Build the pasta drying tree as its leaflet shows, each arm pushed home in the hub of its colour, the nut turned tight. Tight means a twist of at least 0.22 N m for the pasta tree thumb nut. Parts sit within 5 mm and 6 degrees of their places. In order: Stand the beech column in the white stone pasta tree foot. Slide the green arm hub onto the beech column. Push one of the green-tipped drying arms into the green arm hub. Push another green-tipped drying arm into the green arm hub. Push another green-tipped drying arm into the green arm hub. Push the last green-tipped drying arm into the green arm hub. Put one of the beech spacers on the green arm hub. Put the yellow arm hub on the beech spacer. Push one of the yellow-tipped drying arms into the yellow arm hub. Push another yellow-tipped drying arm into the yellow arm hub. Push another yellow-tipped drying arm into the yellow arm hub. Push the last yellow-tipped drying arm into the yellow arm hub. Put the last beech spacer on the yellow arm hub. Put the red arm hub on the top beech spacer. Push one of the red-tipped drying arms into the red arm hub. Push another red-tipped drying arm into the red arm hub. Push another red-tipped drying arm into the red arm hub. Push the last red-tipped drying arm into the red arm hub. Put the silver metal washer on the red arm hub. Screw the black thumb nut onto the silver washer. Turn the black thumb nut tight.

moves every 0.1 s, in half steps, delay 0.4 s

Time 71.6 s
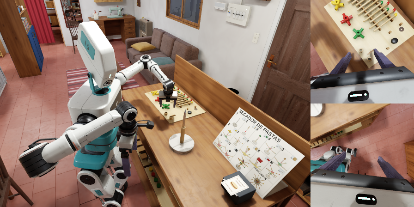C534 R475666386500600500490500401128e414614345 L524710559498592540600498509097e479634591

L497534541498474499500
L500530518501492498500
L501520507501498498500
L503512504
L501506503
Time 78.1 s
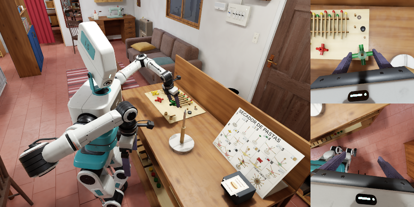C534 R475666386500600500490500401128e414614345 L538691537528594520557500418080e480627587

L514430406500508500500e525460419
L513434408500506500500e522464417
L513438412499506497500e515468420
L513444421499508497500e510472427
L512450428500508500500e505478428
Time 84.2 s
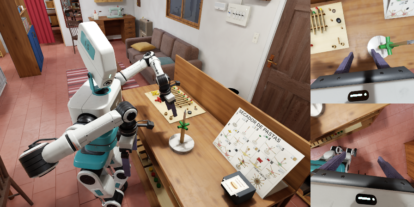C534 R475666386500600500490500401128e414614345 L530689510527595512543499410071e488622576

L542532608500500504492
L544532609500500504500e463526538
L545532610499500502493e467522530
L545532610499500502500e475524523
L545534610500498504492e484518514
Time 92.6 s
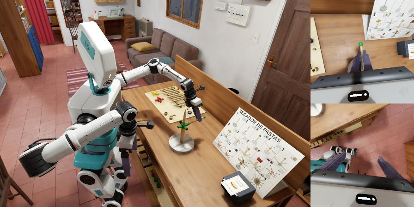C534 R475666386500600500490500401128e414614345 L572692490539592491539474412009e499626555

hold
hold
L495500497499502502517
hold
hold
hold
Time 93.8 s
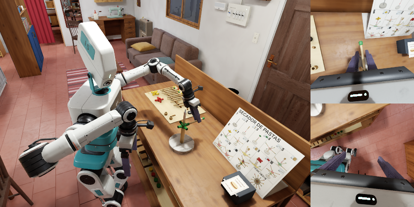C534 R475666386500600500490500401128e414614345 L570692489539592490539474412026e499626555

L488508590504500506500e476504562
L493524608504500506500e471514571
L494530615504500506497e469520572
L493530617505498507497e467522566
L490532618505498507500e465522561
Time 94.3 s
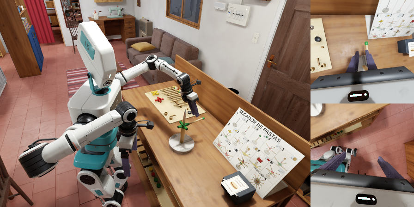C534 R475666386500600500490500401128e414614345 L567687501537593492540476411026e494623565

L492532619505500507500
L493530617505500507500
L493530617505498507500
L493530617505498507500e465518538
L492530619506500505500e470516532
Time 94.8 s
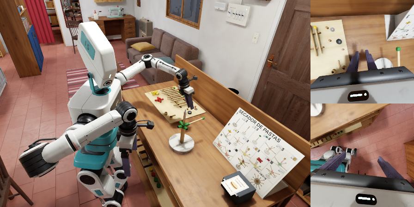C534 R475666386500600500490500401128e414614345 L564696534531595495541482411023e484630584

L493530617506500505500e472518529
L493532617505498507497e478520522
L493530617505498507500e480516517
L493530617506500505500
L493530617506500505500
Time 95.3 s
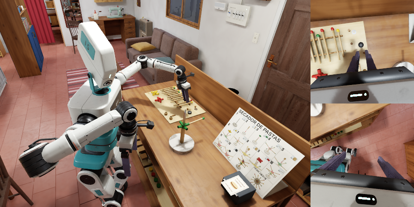C534 R475666386500600500490500401128e414614345 L561705571525597500543489410023e475636595

L493530617506498505500
L492532614506498505500
L494532606506500505500
L495534580504500504497e520508488
L497538546504500502497e518508491
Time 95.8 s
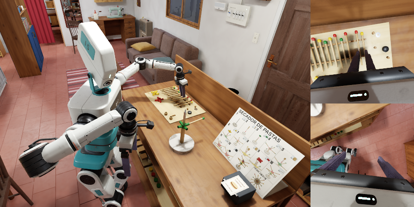C534 R475666386500600500490500401128e414614345 L559713600519598504544495410020e471641598

L501532521503500499497e511512496
L502520510
L501510503
L500504500
L500502500
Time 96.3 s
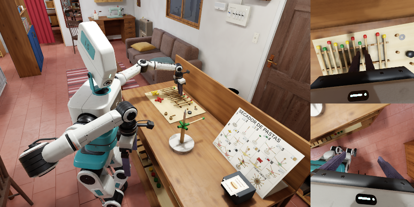C534 R475666386500600500490500401128e414614345 L558722619516599507544499410017e475645596

hold
hold
hold
L502516501502498501500
L501534503
L499540502
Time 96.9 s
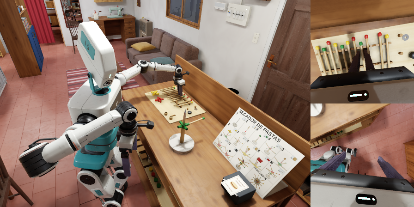C534 R475666386500600500490500401128e414614345 L558724619516598507544499410017e475646596

L502534501499500502500
L503520499
hold
hold
L497500501501500498483
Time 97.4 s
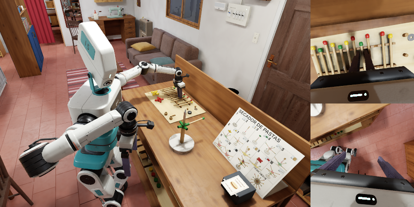C534 R475666386500600500490500401128e414614345 L558732620515599508545500410017e477649594

hold
L499500502500500500500
hold
hold
L500500500
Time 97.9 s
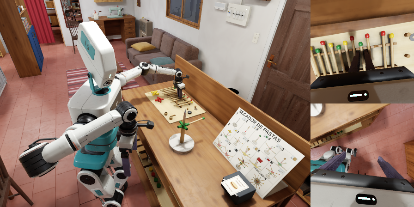C534 R475666386500600500490500401128e414614345 L558733620515598508545500411017e477649595

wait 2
L499474497
L497450487500504500500
L488450456500522500500
L480462423499544502500
L473468402499558502500e463484524
L467472387499564502500e468484520
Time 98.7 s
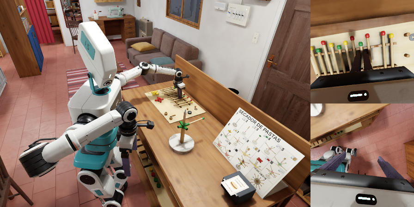C534 R475666386500600500490500401128e414614345 L558729619515598508544500410009e475647596

L466474380498566504500
L466474380498566504500
L465474382498566504500
L465476382498566504500
L466476380498566504500e514482489
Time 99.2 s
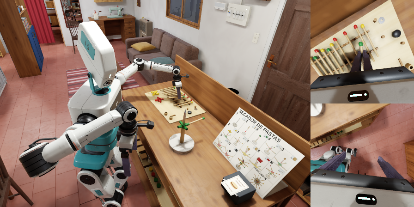C534 R475666386500600500490500401128e414614345 L551719595517599501498501400009e465643602

L464474379499568502500
L465472382499566502500
L464474384499566502500
L464476384499566502500
L466474385499564502500e547476459
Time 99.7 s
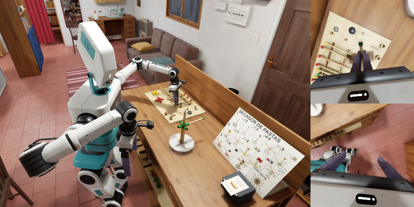C534 R475666386500600500490500401128e414614345 L541710558512599490433501425009e467640600

L465474386501564503500e548470453
L463474385499566502500e553476444
L463474385499566502500e554480437
L465474386500564500500e553480430
L467474387500564500500e549480424
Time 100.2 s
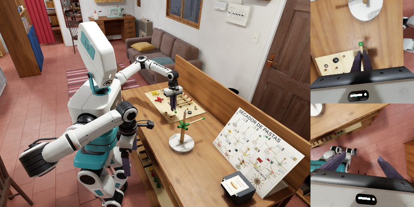C534 R475666386500600500490500401128e414614345 L533704529504599486404500473009e479634590

L467474387500564500500e547480416
L465472386498564499500e541482409
L464472388498566499500e537488404
L466474389500566500500e531488394
L468478394500562500500e523490391
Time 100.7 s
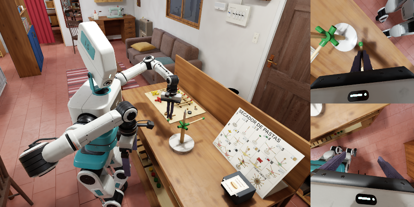C534 R475666386500600500490500401128e414614345 L522696494494599489409499542009e494628569

L479492418500550500500e515504416
L489508445498536499500e510510445
L500520473497518501500e506514474
L505524494e504512493
L506520501
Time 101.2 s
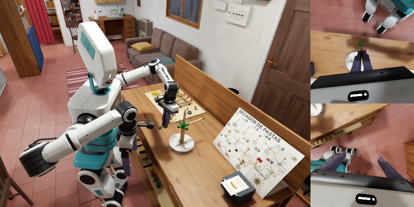C534 R475666386500600500490500401128e414614345 L514690467489599494445499584009e502626541

L504512500
hold
L502502501
hold
hold
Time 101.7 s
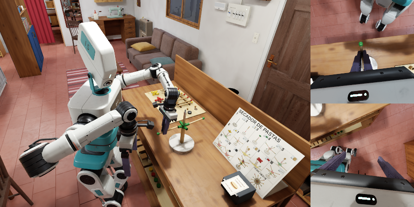C534 R475666386500600500490500401128e414614345 L514694462487599494456499590009e503628538

hold
L496500507501504498500
L496500513499506497500
L502500510
L506502505500502500500
L507502504
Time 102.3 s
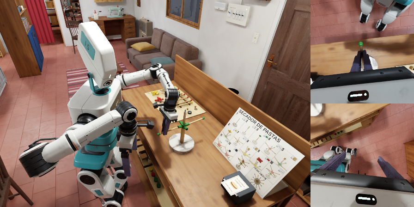C534 R475666386500600500490500401128e414614345 L514695462488599495456500590009e503628538

L505502503
L504504502
L502506501
L504506502
L504504502498500504500
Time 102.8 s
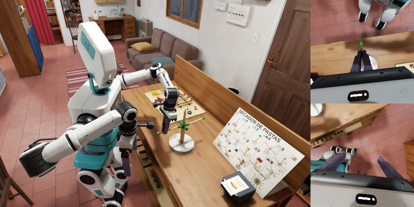C534 R475666386500600500490500401128e414614345 L515695464489599495459500591009e503629540

L502492501494500513500
L504484502492500521500
L512482504491500522500
L515484505493500519500
L514492507496500509500
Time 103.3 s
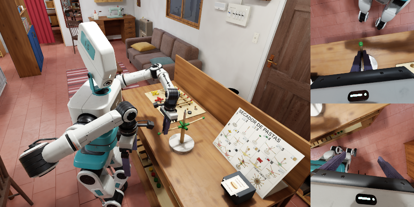C534 R475666386500600500490500401128e414614345 L516695464485599493459500591009e503630541

L513500506
L511502505
L509500504
L505500503
L506500501
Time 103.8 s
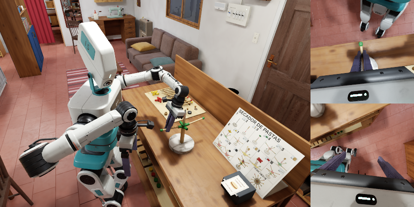C534 R475666386500600500490500401128e414614345 L519692466472595487458500591009e504634541

hold
hold
L504502500
L502500501501500498517
L502500501
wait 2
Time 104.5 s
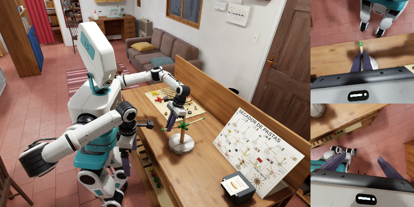C534 R475666386500600500490500401128e414614345 L520692466472595487459500591009e504634541

hold
hold
L500496500
L505474503e496482498
L512456513500496500500e493474505
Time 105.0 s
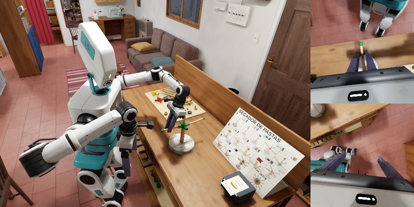C534 R475666386500600500490500401128e414614345 L520693466472595487459500591026e504634541

L513468540500480500500e490482542
L514490570500460500500e486494582
L517506596501446498500e475500608
L519518610503440499500e463508618
L518524612503438499500e454514614
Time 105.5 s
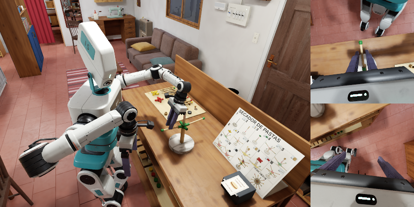C534 R475666386500600500490500401128e414614345 L523686472474595485449500586026e503630545

L518524612503438499497e444514608
L519524615503436499500e438512597
L520522615503436499500e435514586
L518522616503438499500e433520576
L518524616504438500500e430520568
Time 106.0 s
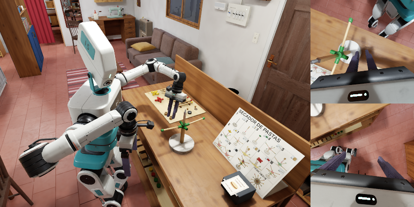C534 R475666386500600500490500401128e414614345 L527691503488596475409500542026e491633576

L518522616504438500500e434520556
L518522616504438502500e436520548
L519524619504436502500
L519524619504436502500
L517524618504438502500
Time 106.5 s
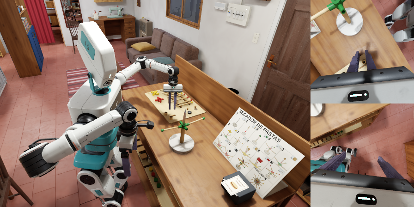C534 R475666386500600500490500401128e414614345 L532697533503597474401500488023e472638597

L516524620504438502497
L518522621504436502500
L516522620504436502500
L516522620504438502500
L516524620502438501500
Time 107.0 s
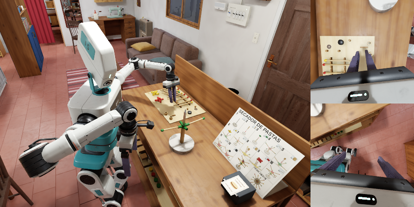C534 R475666386500600500490500401128e414614345 L537704570516597483431499428023e457644606

L516524620501436503500e498500499
L514522619501436503500e508494497
L514520619504438502500
L515524617504438502500
L513526612501438503500
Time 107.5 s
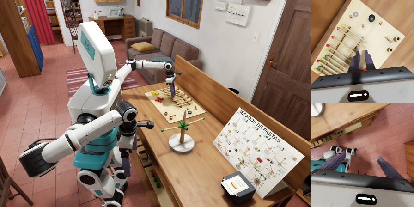C534 R475666386500600500490500401128e414614345 L540711603520598496486498401020e452647608

L512528598501444503500
L509530563502464501500
L506532528503486499500
L504524511
L502516505
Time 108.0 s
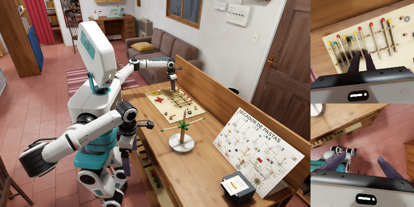C534 R475666386500600500490500401128e414614345 L543718633516599506541499409020e461647604

L504508502
L502504501500500500500
hold
hold
hold
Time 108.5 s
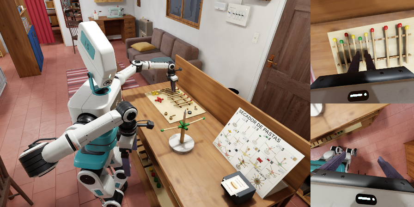C534 R475666386500600500490500401128e414614345 L544723636516598508544500410020e464648603

hold
L498518499500498500500
L496536498e504504497
L498542499
L501536498
L500520500
L500506500
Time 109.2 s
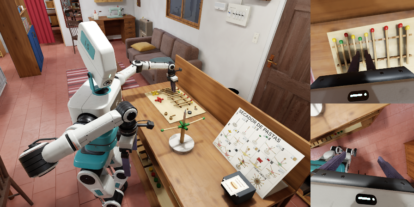C534 R475666386500600500490500401128e414614345 L543728636516598508545500410020e464649603

hold
L500500500500500500480
hold
hold
hold
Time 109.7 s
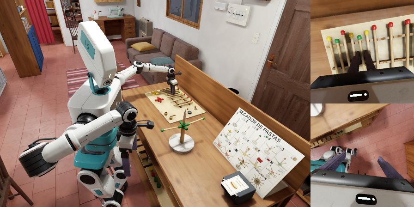C534 R475666386500600500490500401128e414614345 L543733636516598508545500410020e465650602

hold
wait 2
L502472496
L504446488500502500500
L510440458502510501500
L520444425504520502500
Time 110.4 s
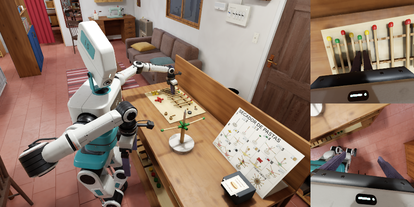C534 R475666386500600500490500401128e414614345 L543732636516598508545500411009e465650602

L525448405505526503500
L528450395505528503500e513476491
L528448391504528502500
L528448391503528504500
L530450392503528504500
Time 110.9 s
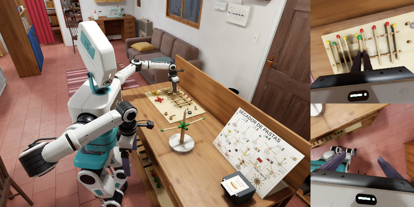C534 R475666386500600500490500401128e414614345 L548716618516598508529503404009e462646603

L530450392504528502500
L528450391504528502500e541470467
L528450391504528502500e545466460
L529450394504528502500e547470454
L527452393504528502500e548468448
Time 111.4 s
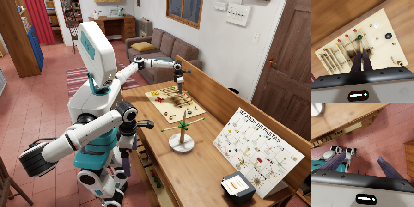C534 R475666386500600500490500401128e414614345 L556703591517598508505508400009e471640598

L523456391504530502500
L520462389504530500500
L516468387504528500500
L512476387504528500500
L506482385504528500500e534480437
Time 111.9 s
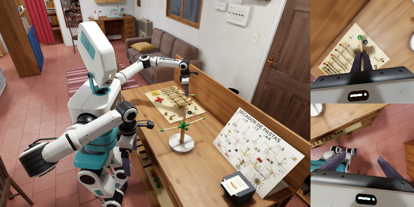C534 R475666386500600500490500401128e414614345 L564689560517598508477511403009e484630585

L503488383504528497500e529480438
L499496381502528496500e526488439
L493502380504528497500e525494437
L490506381504528497500e524496434
L489508378504528497500e522498428
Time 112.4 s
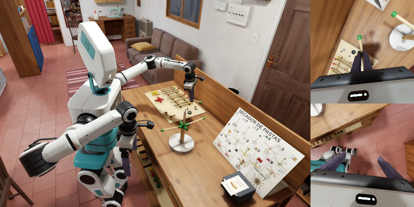C534 R475666386500600500490500401128e414614345 L567683528519598508452516414009e494625568

L488510377504528497500e519500422
L488512377504528497500e514502418
L488510377504528497500e510504413
L488508377502528496500e508510408
L488510377502528496500e501512404
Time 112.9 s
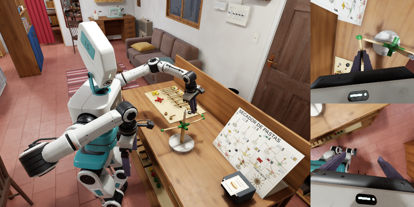C534 R475666386500600500490500401128e414614345 L564685494523597506431521431009e501624547

L488512382504528497500e492512400
L488518402504524497500
L490528430502520496500
L493530465499512497500
L496528491
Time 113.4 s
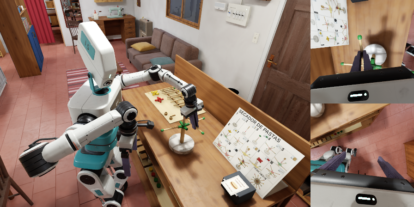C534 R475666386500600500490500401128e414614345 L561688460526597503415524453009e501627520

L498520504
L498512504
L499506502
hold
hold
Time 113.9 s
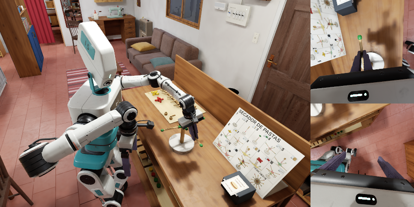C534 R475666386500600500490500401128e414614345 L559695451528596501412526461009e501631514

hold
L494500504500502500500
L487500507
L491500509500502500500
L496500509
L497500505
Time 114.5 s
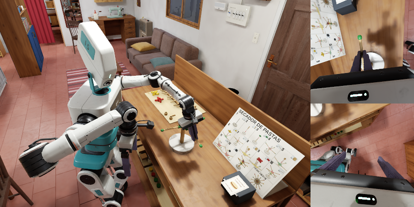C534 R475666386500600500490500401128e414614345 L559696451528596501411526462009e502631515

L498502504502500501500
L498504504
L499506502500500500500
L499504502496500498500
L499500502493500496500
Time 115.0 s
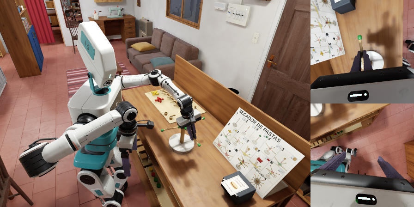C534 R475666386500600500490500401128e414614345 L557696453528596501411526462009e502631518

L499492502485500495500
L499488506478500491500e505486565
L495486511478500491500
L493488514481500493500
L493492514488500496500
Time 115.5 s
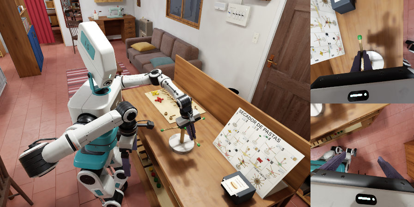C534 R475666386500600500490500401128e414614345 L557696453530595495412526461009e503630524

L493498514
L495502511
L498502508
L499500506
L498500504
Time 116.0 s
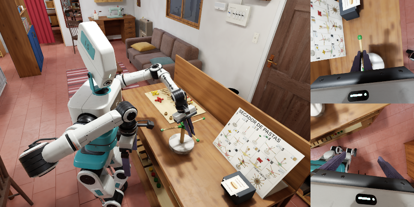C534 R475666386500600500490500401128e414614345 L555693457536592482413526457009e503628538

L498500504502500501500
hold
hold
L500500504502500501517
hold
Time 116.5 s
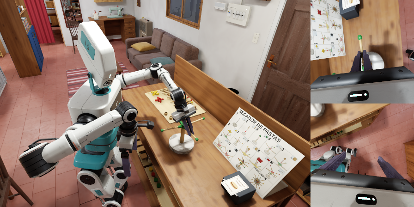C534 R475666386500600500490500401128e414614345 L555693458536592482413526458009e503628539

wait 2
L496486503
L492462507
L505446521500494500500
L537446539499486502500
L554458561500480504500e493486514
